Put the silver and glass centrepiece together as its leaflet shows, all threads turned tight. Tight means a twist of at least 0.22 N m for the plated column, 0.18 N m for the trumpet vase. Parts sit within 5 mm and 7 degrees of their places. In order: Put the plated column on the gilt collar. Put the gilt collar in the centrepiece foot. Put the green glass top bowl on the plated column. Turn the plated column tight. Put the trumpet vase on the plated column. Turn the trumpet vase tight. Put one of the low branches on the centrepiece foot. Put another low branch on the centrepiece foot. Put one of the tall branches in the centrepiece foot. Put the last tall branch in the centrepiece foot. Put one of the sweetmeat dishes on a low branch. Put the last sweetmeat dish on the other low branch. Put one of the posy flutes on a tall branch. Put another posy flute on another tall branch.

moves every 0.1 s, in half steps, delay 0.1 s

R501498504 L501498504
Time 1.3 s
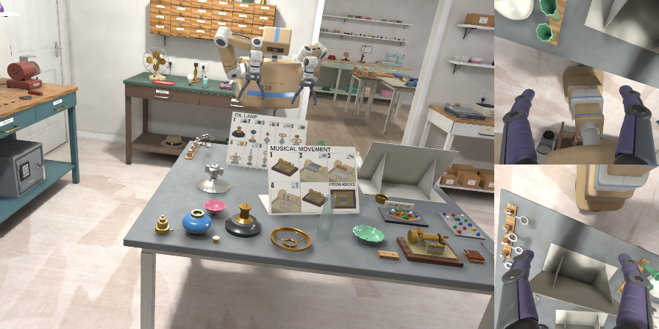C521 R520607817500600500596500528126t500426646i500574647e470528841 L599607815500600500404500472126t500575646i500426647e618535870

hold
Re503498495 L501500504e501500496
Re504494491 Le507496494
Re503490489 Le508492491
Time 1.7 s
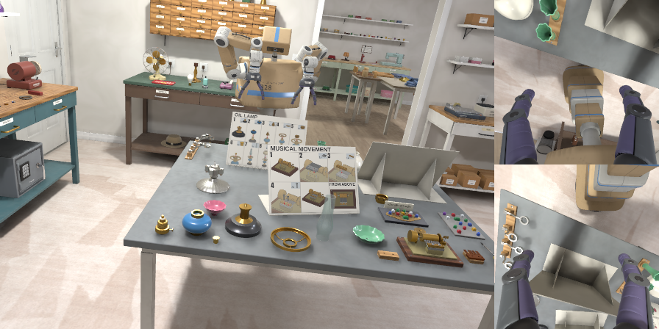C521 R520607817500600500596500527126t500426646i500574647e470528840 L598607815500600500404500473126t500575646i500426647e618535869

R502500501e502488487 Le509490489
Re502486485 Le509488489
Re502484485 Le511484488
R501498504e503480482 L503500503e513482488
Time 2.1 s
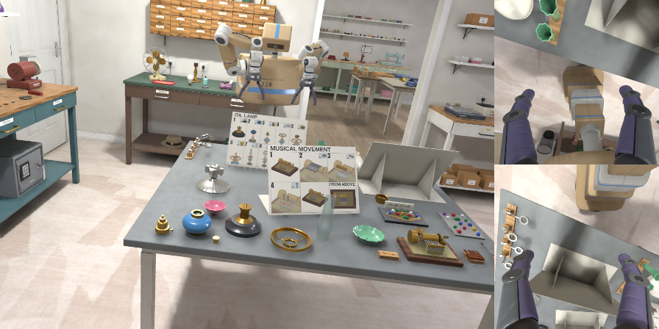C521 R520607817500600500596500527126t500426646i500574647e470525838 L599607815500600500404500472126t500575646i500426647e620532868

Re503478480 Le513482486
R501498504e505478480 Le512482484
Re505480480 Le511482486
Re505480482 Le509482487
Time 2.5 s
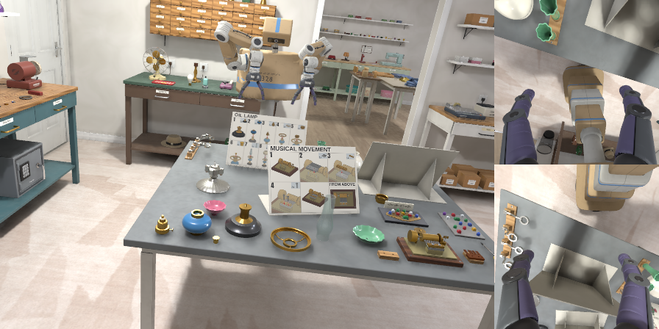C521 R520608817500600500596500528126t500426646i500574647e470520835 L599607815500600500404500472126t500575646i500426647e623528865

Re507480481 Le507482488
Re508480483 Le505484488
R501496504e508482483 L501496504e505484488
Re506486486 Le504486491
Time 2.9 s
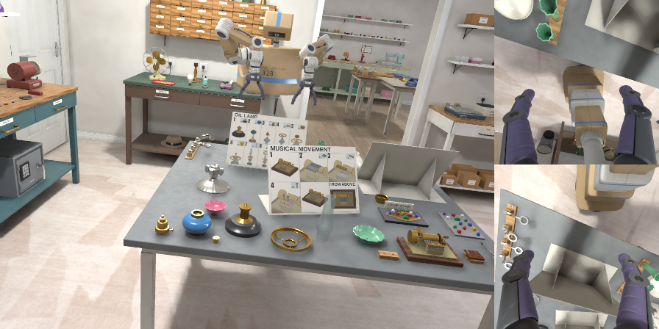C521 R520608817500600500596500527126t500426646i500574647e471516831 L599607815500600500404500472126t500575646i500426647e625523863

Re507488488 Le502490491
Re505490490 Le500492494
R501494504e506492492 Le500494494
Re505496494 L503496503
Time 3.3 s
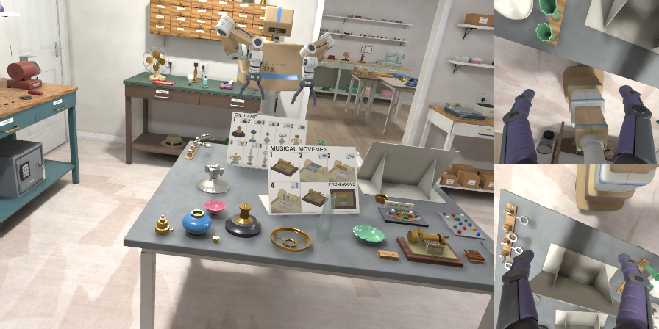C521 R520608817500600500596500528126t500426646i500574647e472512829 L599607815500600500404500472126t500575646i500426647e626520862

hold
hold
hold
B502501496
B506504485
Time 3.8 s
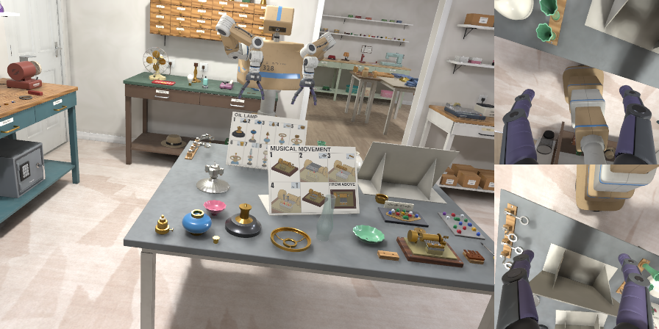C521 R520607817500600500596500527126t500426646i500574647e473512828 L599607814500600500404500472126t500575646i500426647e626520861

B512509470
B518513456
B523515445
B527517436
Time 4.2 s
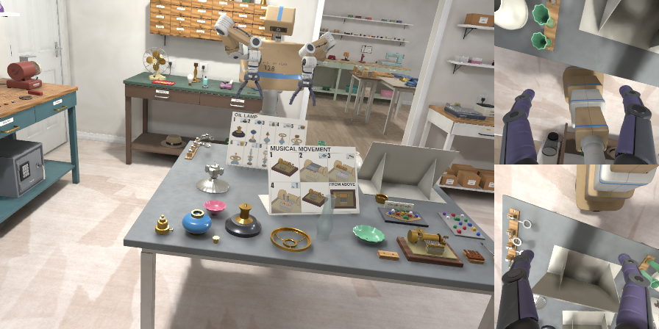C521 R516607817500600500598500520126t500426646i500574647e471512831 L595607808500600500402500480126t500575646i500426647e626520852

L499496504 B530519429
B531521424
B531520424
B530519429
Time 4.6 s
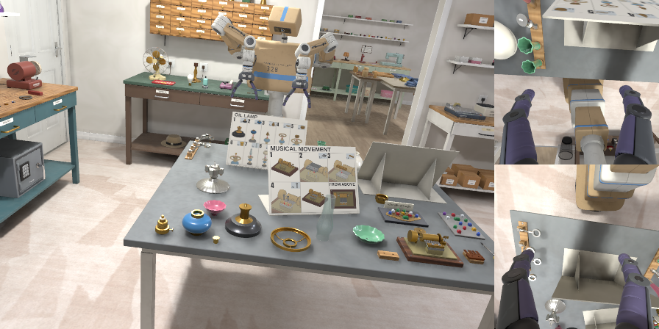C521 R508607816500600500600500500126t500426646i500574647e466512840 L583607792500600500400500500126t500575646i500426647e623520829

B527518436
B522515446
B517511459
B511508473
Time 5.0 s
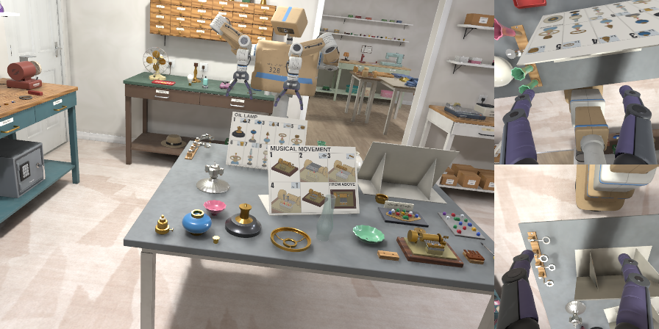C521 R501607817500600500598500481126t500426646i500574647e463512849 L570607779500600500402500519126t500575646i500426647e615519809

B505503488
hold
hold
R502498499
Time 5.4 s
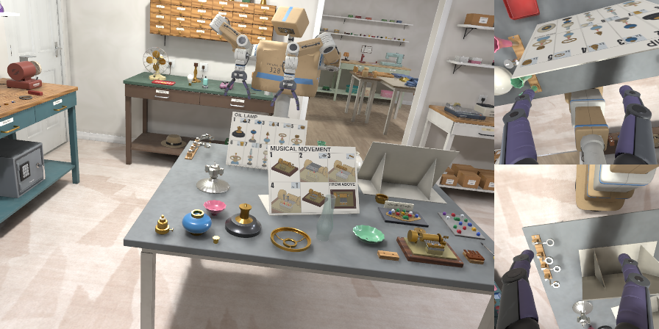C521 R498607818500600500597500476126t500426646i500574647e463512851 L566607776500600500403500524126t500575646i500426647e613519803

hold
hold
hold
hold
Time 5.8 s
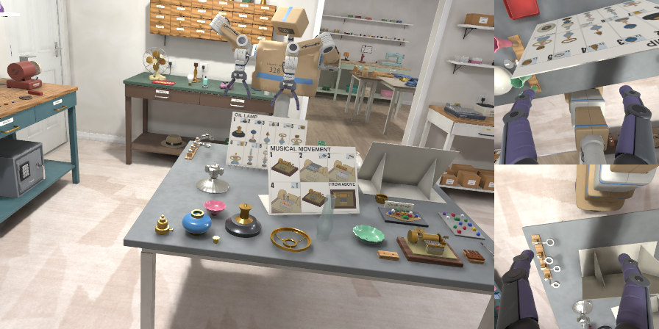C521 R498607817500600500597500476126t500426646i500574647e463512851 L566607776500600500403500524126t500575646i500426647e613519803

L515498500500484500500t500495500i500506500
L530500495500466500500t500488500i500512500
L543502490500450500500t500488500i500511500
L550504487500438500500t500490500i500511500
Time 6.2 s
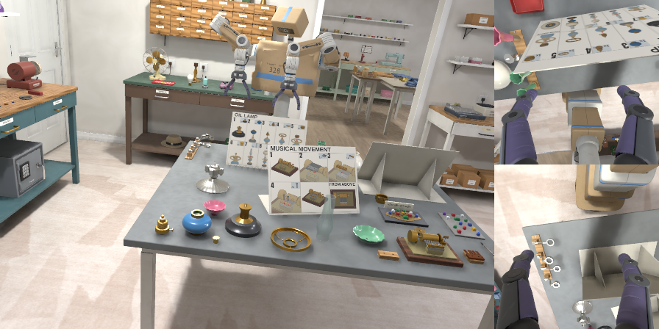C521 R498607817500600500597500476126t500426646i500574647e463512851 L568607776500600500401500512119t500568646i500433647e615520802

L554504486500432500500t500493500i500511500
L555506488500432500500t500495500i500511500
L553508489500434500500t500495500i500511500
L552510487500434500500t500494500i500511500
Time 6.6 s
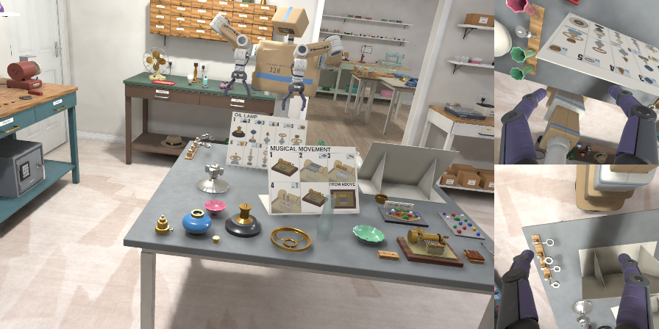C521 R499607817500600500597500476126t500426646i500574647e463512851 L579609773500600500406500466093t500557646i500447647e625522797

L554514486500432500500t500493500i500504500e536508489
L554516486500434500500t500492500i500504500e535506492
L554518486499434498500t500492500i500504500
L552522487500432500500t500502500
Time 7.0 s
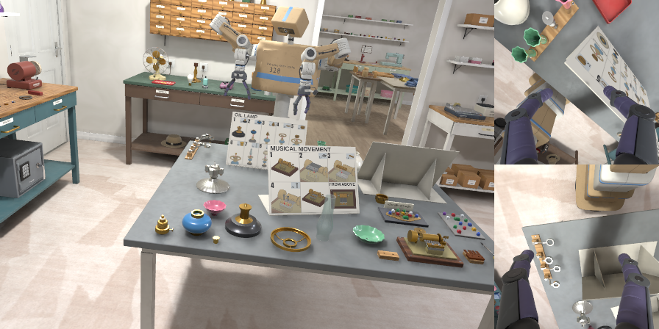C521 R499607817500600500597500476126t500426646i500574647e463512851 L589612769500600500433500426076t500548646i500455647e635524795

L552524487500432500500t500493499i500518497
L552526487500434500500t500498500i500501500
L552530485500432500500t500497500
L552534487500432500500t500499500
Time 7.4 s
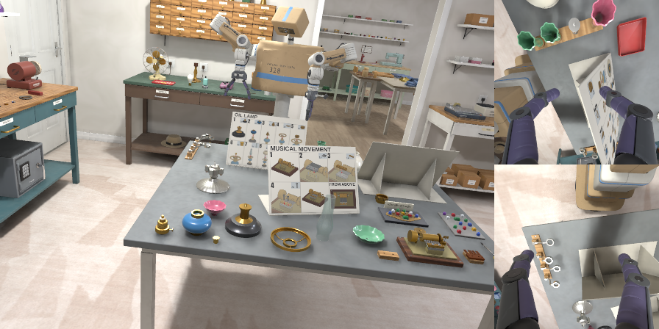C521 R499607817500600500597500476126t500426646i500574647e463512851 L600617766500600500475500403059t500542646i500466646e644529793

L550536487499432498500
L549536488499434498500
L548540486500432500500
L545540489498434501500
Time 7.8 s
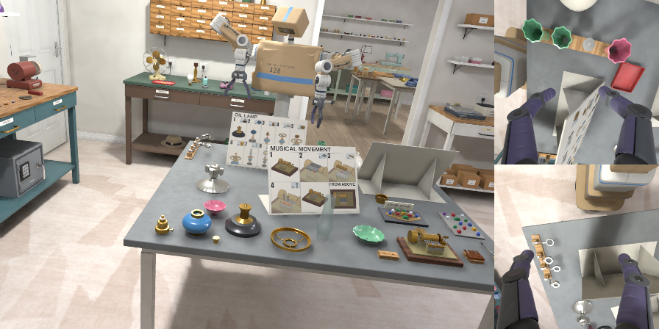C521 R499607817500600500597500476126t500426646i500574647e463512851 L611625763500600500525500403066t500542646i500459647e652536792

L543540490498434501500
L543540490500434500500
L541540490500432500500e513528502
L537540491499432498500
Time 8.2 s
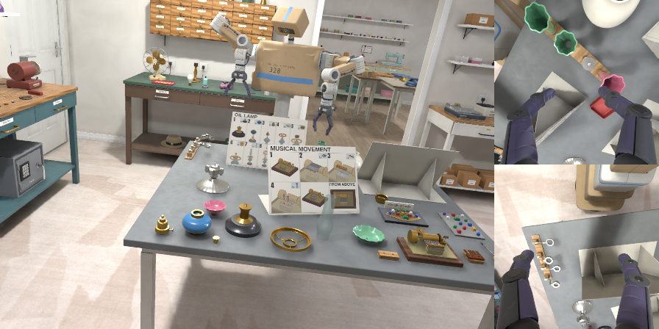C521 R499607817500600500597500476126t500426646i500574647e463512851 L620634760499600500567501426066t500542646i500459647e658544792

L533536492499434498500
L527532494500438500500
L520532496498454501500
L512534499498474501500
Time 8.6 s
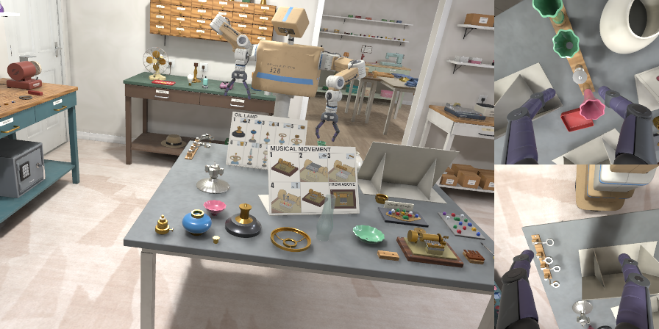C521 R499607817500600500597500476126t500426646i500574647e463512851 L627643758500600501594500465066t500542646i500459647e661550792

L504528501
L501518502
L499508504
L499502504
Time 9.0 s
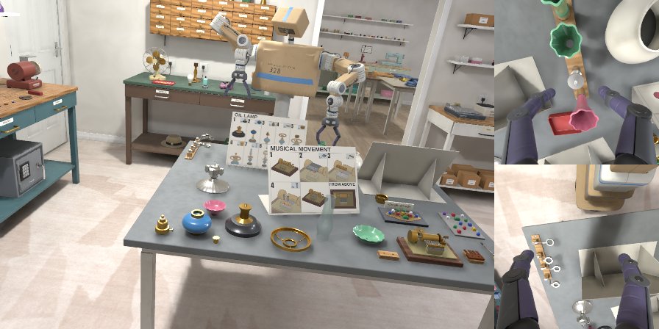C521 R499607817500600500597500476126t500426646i500574647e463512851 L628649757500600500597500476066t500542646i500459647e661554792

hold
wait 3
L501494504
L499492504
L499494504
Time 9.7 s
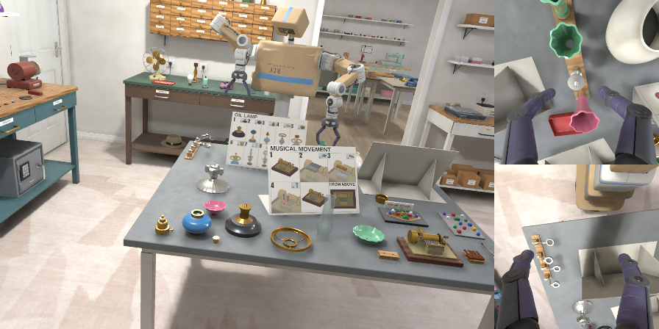C521 R499607817500600500597500476126t500426646i500574647e463512851 L628649757500600500597500476066t500542646i500459647e661554793

hold
hold
L501518502t500495500i500505500
L501538502
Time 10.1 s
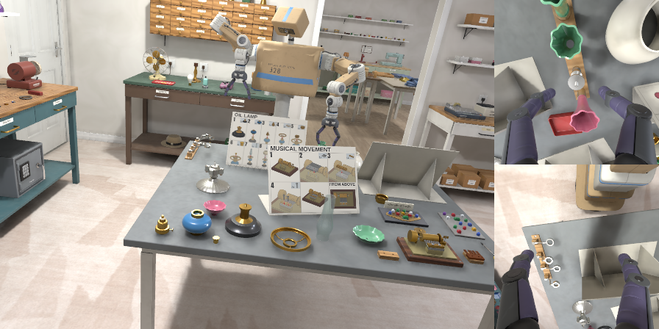C521 R499607817500600500597500476126t500426646i500574647e463512851 L628649757500600500597500476065t500541646i500459647e661554793

L501546504t500495500i500505500
L499546504t500497499i500505499
L499546504t500488498i500517497
L501544502t500495500i500507499
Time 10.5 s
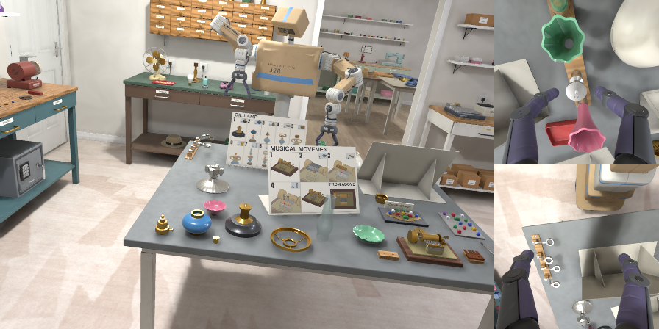C521 R499607817500600500597500476126t500426646i500574647e463512851 L628660758500600500597500476052t500535646i500466646e659560793

L499540502t500502501i500497501
L499534502499498498500
L501528504
L501520504
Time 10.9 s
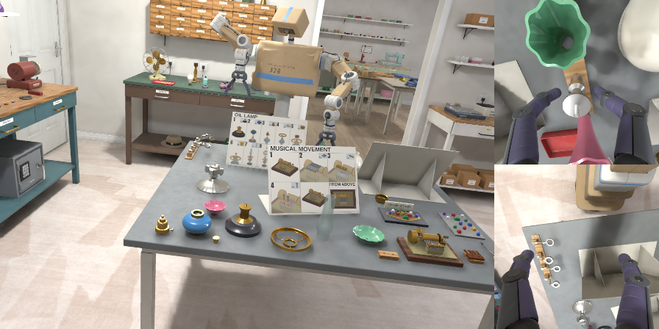C521 R499607817500600500597500476126t500426646i500574647e463512851 L628669757500600501597500476049t500534646i500468647e655566793

L501510504
hold
L501498502
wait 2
Lt500494500i500506500
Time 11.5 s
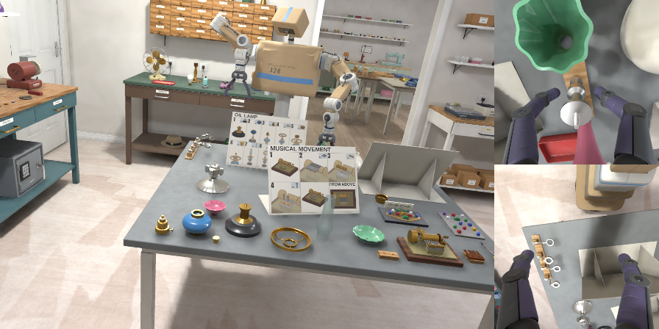C521 R499607817500600500597500476126t500426646i500574647e463512851 L628671758501600500597500476051t500534646i500467647e653568793

Lt500488500i500512500
Lt500488500i500513500
Lt500487500i500513500
Lt500496499i500505498
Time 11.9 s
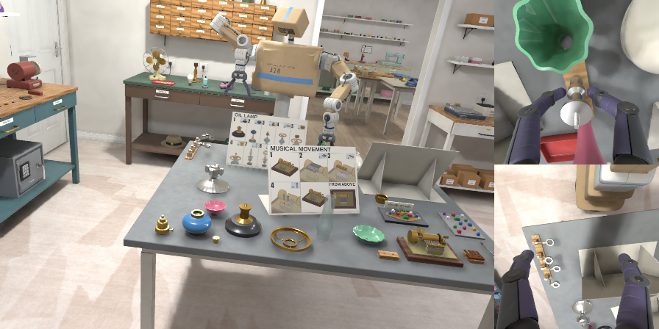C521 R499607817500600500597500476126t500426646i500574647e463512851 L628671758501600500597500476028t500522646i500478647e653568793

Lt500489496i500518493
Lt500479490i500532484
Lt500473487i500538479
L501494502
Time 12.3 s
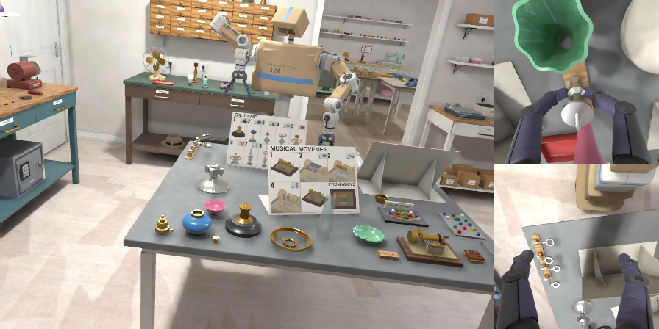C521 R499607817500600500597500476126t500426646i500574647e463512851 L628671758501600500597500476021t500519646i500481646e653568793

L501486502t500473487i500538479
L499478504
L499474504
L499472502
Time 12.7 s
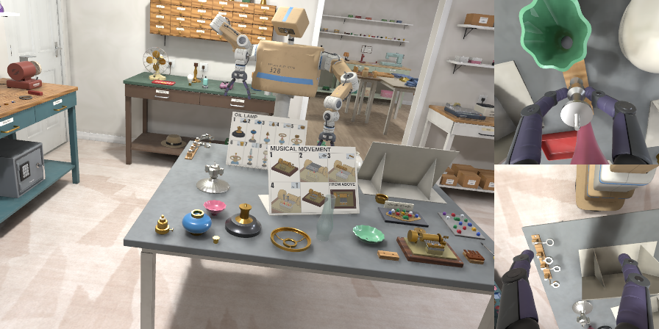C521 R499607817500600500597500476126t500426646i500574647e463512851 L628669758501600500597499476021t500519645i500481646e654567793

L501472502
L501474502
L501482504
hold
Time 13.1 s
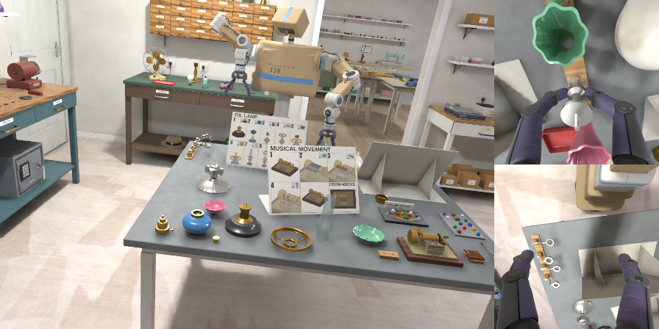C521 R499607817500600500597500476126t500426646i500574647e463512851 L628664757501600500597500476021t500519645i500481646e656564793

hold
hold
L507474502
L517450501e521464502
L536428502499502502500
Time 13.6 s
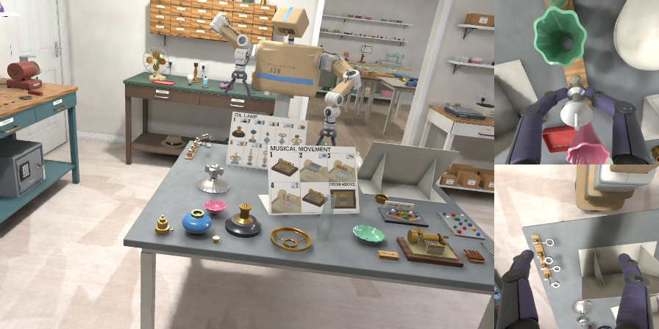C521 R499607817500600500597500476126t500426646i500574647e463512851 L629663758501600501597499476021t500519645i500481646e657563793

L550418506
L548408513
L536404523502500499500
L516402535e534432515
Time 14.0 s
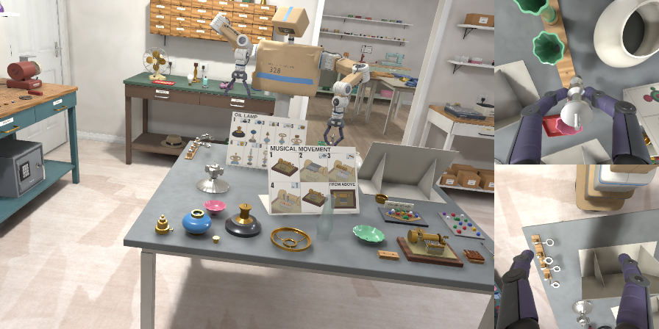C521 R499607817500600500597500476126t500426646i500574647e463512851 L637647758500600499597500475021t500519645i500481646e669552795

L500404544e521422515
L488406551e511422516
L479410556e507430517
L475414557e499430517
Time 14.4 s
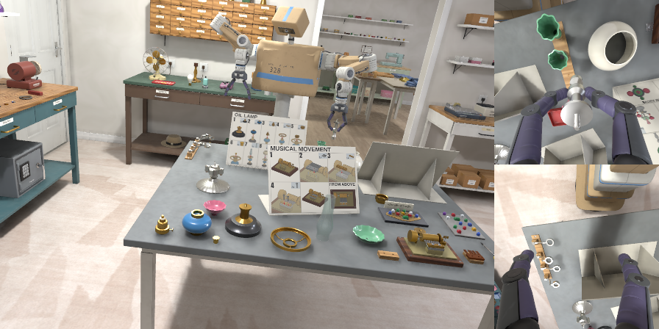C521 R499607817500600500597500476126t500426646i500574647e463512851 L638627766499600499597500475021t500519645i500481646e676537799

L473412558e494426521
L475412555e492430523
L476410555e491430528
L480406554e493430533
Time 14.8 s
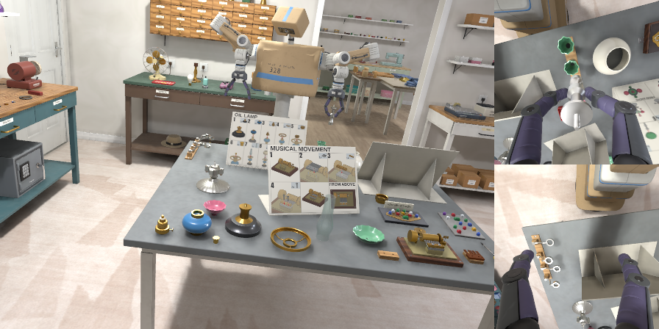C521 R499607817500600500597500476126t500426646i500574647e463512851 L633610777500600499597500476021t500519645i500481646e677523804

L484406553e493430540
L484408551e489434541
L481408549e487440541
L481426541e485450536
